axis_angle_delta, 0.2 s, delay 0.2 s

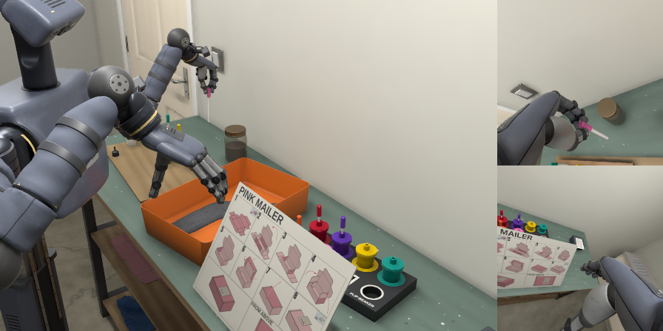R 459 -200 1321, 0 0 -100, 97 26 0, 96, tips 15 -12 123, 21 106 124, 4 106 125, -13 107 122, -28 104 102. L 162 739 1182, -1 2 -100, -42 -91 -1, 3, tips 15 -39 124, 24 -60 126, 6 -53 125, -10 -43 56, -22 -42 51. Base. Camera 792 -974 1783, -24 86 -44, 96 26 -2

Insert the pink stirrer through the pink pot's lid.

right position: 0.0 0.0 0.0; rotation: 0.97 0.06 0.21 0.1
left position: 8.1 -6.4 -0.1; rotation: -0.02 -0.05 -1.00 14.4; gripper: 0.0; thumb: 0.1 -0.9 -0.3; index: -0.1 0.7 -0.2; middle: 0.0 0.2 -0.1; ring: 0.0 0.0 0.0; little: 0.0 0.0 0.0
base: 0.0 0.0 0.0
